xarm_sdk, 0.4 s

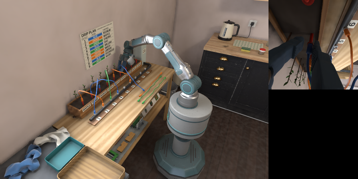R 664 -205 138, 21 42 -88, -85 52 4, 24. Base. Camera 170 1177 1001, 21 -78 -60, -97 -25 -1
arm.set_servo_cartesian([664.3, -205.2, 138.2, 177.2, 28.2, -122.7])
arm.set_gripper_position(228)
base.move(0.0, 0.0, 0.0)

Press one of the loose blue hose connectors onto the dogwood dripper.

arm.set_servo_cartesian([654.6, -217.6, 144.5, 177.7, 28.1, -122.9])
